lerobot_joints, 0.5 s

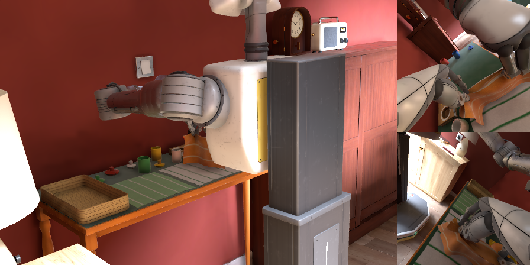R joints 30 70 -25 136 100 -71 -28, 447 -227 138, -1 0 -100, 0 100 0, 0, tips 19 50 132, 25 63 134, 5 54 134, -12 56 131. L joints 82 15 -70 85 85 -56 -7, 588 -226 139, 0 0 -100, 0 100 0, 0, tips 18 -48 133, 24 -62 134, 3 -50 134, -11 -52 131. Torso joints 691. Base. Camera -801 977 596, 73 -64 -24, -67 -74 -4
{"right_j1.pos": 30.3, "right_j2.pos": 70.3, "right_j3.pos": -24.8, "right_j4.pos": 136.0, "right_j5.pos": 100.1, "right_j6.pos": -71.2, "right_j7.pos": -27.8, "right_grip.pos": 0, "right_thumb_x.pos": 18.6, "right_thumb_y.pos": 49.9, "right_thumb_z.pos": 132.0, "right_index_x.pos": 25.2, "right_index_y.pos": 62.6, "right_index_z.pos": 133.6, "right_middle_x.pos": 4.8, "right_middle_y.pos": 53.8, "right_middle_z.pos": 134.3, "right_ring_x.pos": -11.5, "right_ring_y.pos": 56.1, "right_ring_z.pos": 131.1, "left_j1.pos": 81.6, "left_j2.pos": 14.6, "left_j3.pos": -69.5, "left_j4.pos": 84.5, "left_j5.pos": 85.1, "left_j6.pos": -55.8, "left_j7.pos": -7.1, "left_grip.pos": 0, "left_thumb_x.pos": 18.2, "left_thumb_y.pos": -48.3, "left_thumb_z.pos": 133.3, "left_index_x.pos": 23.8, "left_index_y.pos": -62.1, "left_index_z.pos": 134.0, "left_middle_x.pos": 2.9, "left_middle_y.pos": -50.2, "left_middle_z.pos": 133.9, "left_ring_x.pos": -11.3, "left_ring_y.pos": -51.8, "left_ring_z.pos": 130.9, "t1.pos": 690.7, "forward.pos": 0.0, "left.pos": 0.0, "turn_left.pos": 0.0}

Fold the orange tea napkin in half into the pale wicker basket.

{"right_j1.pos": 30.2, "right_j2.pos": 70.3, "right_j3.pos": -24.8, "right_j4.pos": 135.9, "right_j5.pos": 100.1, "right_j6.pos": -71.2, "right_j7.pos": -27.9, "right_grip.pos": 0, "right_thumb_x.pos": 21.4, "right_thumb_y.pos": 77.5, "right_thumb_z.pos": 116.3, "right_index_x.pos": 22.7, "right_index_y.pos": 48.2, "right_index_z.pos": 127.6, "right_middle_x.pos": 5.3, "right_middle_y.pos": 44.2, "right_middle_z.pos": 129.3, "right_ring_x.pos": -11.6, "right_ring_y.pos": 56.0, "right_ring_z.pos": 131.1, "left_j1.pos": 81.6, "left_j2.pos": 14.5, "left_j3.pos": -69.5, "left_j4.pos": 84.5, "left_j5.pos": 85.1, "left_j6.pos": -55.8, "left_j7.pos": -7.1, "left_grip.pos": 0, "left_thumb_x.pos": 22.2, "left_thumb_y.pos": -79.8, "left_thumb_z.pos": 115.4, "left_index_x.pos": 21.7, "left_index_y.pos": -46.1, "left_index_z.pos": 127.8, "left_middle_x.pos": 5.2, "left_middle_y.pos": -42.1, "left_middle_z.pos": 129.0, "left_ring_x.pos": -11.1, "left_ring_y.pos": -53.3, "left_ring_z.pos": 131.5, "t1.pos": 690.7, "forward.pos": 0.0, "left.pos": 0.1, "turn_left.pos": 0.0}
